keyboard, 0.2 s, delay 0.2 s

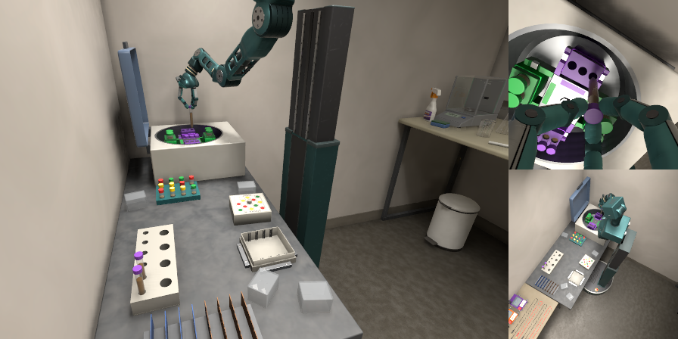R -318 309 1415, 0 100 0, 95 0 31, 15, tips 0 -16 152, 14 8 152, -14 8 152. Base. Camera 610, 1 42 91, 100 -3 0

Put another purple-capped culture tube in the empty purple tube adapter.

> f10 x15
